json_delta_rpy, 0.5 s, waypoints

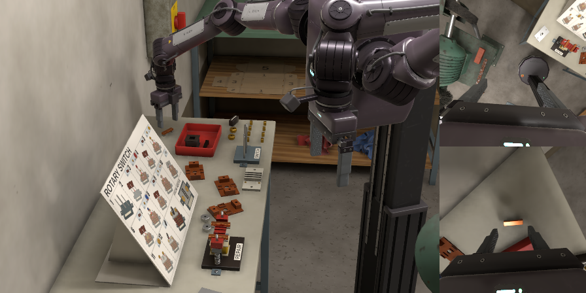R 390 -690 54, 0 0 -100, -82 -57 0, 64. L 285 386 446, 0 0 -100, 0 -100 0, 110. Base. Camera 767 1374 1068, -23 -85 -47, -96 27 -2

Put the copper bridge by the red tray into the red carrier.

{"right": {"position": {"x": 2.1, "y": -8.6, "z": -37.5}, "rotation": {"roll": 0.0, "pitch": 0.0, "yaw": 0.1}}, "left": {"position": {"x": 0.2, "y": -1.6, "z": 0.5}, "rotation": {"roll": 0.1, "pitch": 0.0, "yaw": 0.0}}}
